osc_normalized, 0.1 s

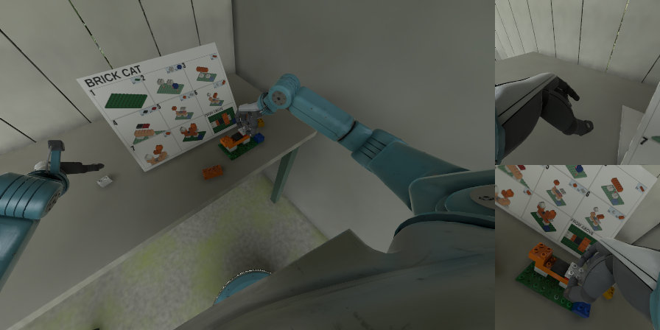R 605 -215 58, -4 22 -97, 98 21 0, 16, tips 18 25 107, 18 66 108, 6 45 63. L 631 271 97, 59 -37 -72, -51 -86 2, 34, tips 15 -13 124, 15 -80 125, 7 -44 74. Base. Camera 184 -31 486, 53 -25 -81, -43 -90 0

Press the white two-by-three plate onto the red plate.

[0.003, -0.005, -0.009, -0.002, 0.035, 0.013, 0.99, 0.000, 0.000, 0.000, 0.000, 0.000, 0.000, 0.000, 0.000, 0.000, 0.000, 0.000, 0.000, 0.000, 0.000, 0.000, 0.28, 0.000, 0.000, 0.000, 0.000, 0.000, 0.000, 0.000, 0.000, 0.000, 0.000, 0.000, 0.000]
